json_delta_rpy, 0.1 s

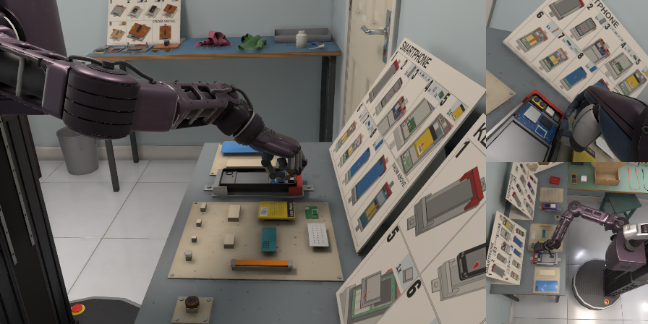R 586 -48 839, 17 0 -98, 98 4 17, 1, tips 14 28 91, 15 48 92, 6 37 56, -9 35 50, -18 34 45. Base. Camera 610 -838 1234, -13 90 -41, 99 12 -4

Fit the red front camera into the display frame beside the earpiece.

{"arm": {"position": {"x": 1.4, "y": 1.0, "z": -2.0}, "rotation": {"roll": 0.1, "pitch": -0.1, "yaw": -0.1}, "grip": 0.00}}
